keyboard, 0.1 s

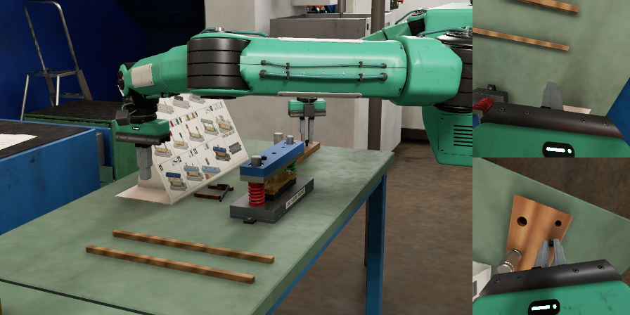R 209 468 1922, 0 100 0, 100 0 7, 11. L -210 391 1321, 0 100 0, -90 0 44, 0. Base. Camera 513, -1 26 96, 100 3 0

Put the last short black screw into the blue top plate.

R> r10 x11
